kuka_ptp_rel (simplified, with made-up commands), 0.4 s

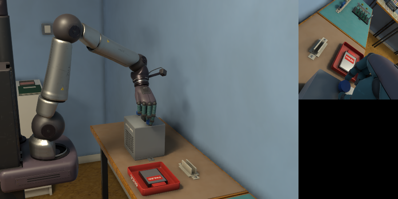R joints 6 14 26 104 -40 82 125, 446 -4 1002, 0 1 -100, -5 -100 -1, 14, tips 15 26 125, 16 67 126, 7 43 74, -10 40 65, -22 39 59. Torso joints 611. Camera -39 -1246 1493, 35 89 -29, 93 -36 1

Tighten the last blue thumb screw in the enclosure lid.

PTP_REL {A1 0.02, A2 -0.11, A3 -0.09, A4 0.12, A5 -0.09, A6 -0.37, A7 -0.86}
GRIP(0.0)
SET_thumb({thumb_x 1.5, thumb_y 15.1, thumb_z -5.8})
SET_index({index_x 2.8, index_y -16.6, index_z -6.6})
SET_middle({middle_x 0.0, middle_y -0.4, middle_z -2.0})
SET_ring({ring_x 0.0, ring_y -0.1, ring_z -1.8})
SET_little({little_x 0.8, little_y 1.0, little_z -2.2})
